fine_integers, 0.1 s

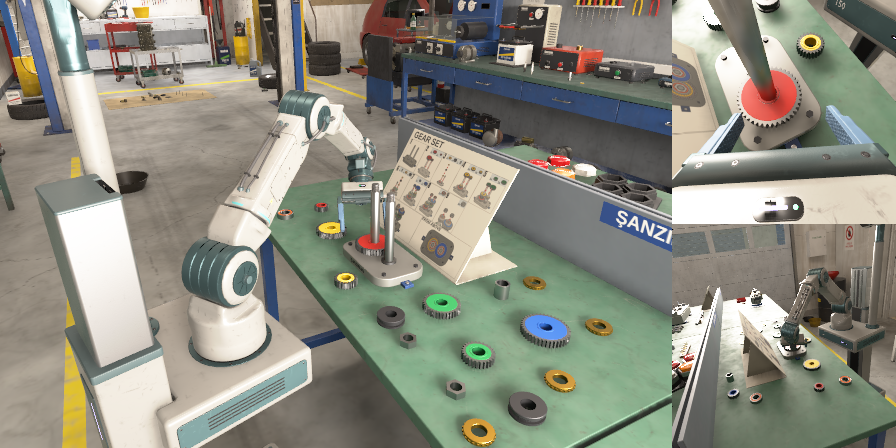R 530 117 69, -42 -57 -71, -80 59 0, 107. Base. Camera -276 -767 644, 56 70 -43, 77 -63 -2
53045,11707,6923,10851,-21493,4464,10684,0,0,0

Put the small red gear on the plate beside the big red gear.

52971,13058,7158,8886,-22199,3657,10684,-2,0,-1
